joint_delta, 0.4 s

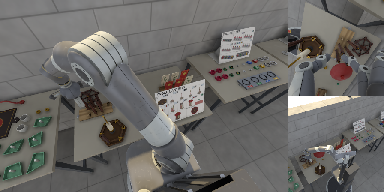R joints -39 33 1 90 -19 63 5, 533 386 1047, 5 1 -100, 94 32 6, 32, tips 0 -29 175, 30 122 159, 0 27 178, -30 124 157. Torso joints 821. Base. Camera 9 133 1681, 55 -19 -81, -33 -95 0

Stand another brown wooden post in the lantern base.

R498641458280495593587501t500500500i500503497m500499500r500500500 B500500500
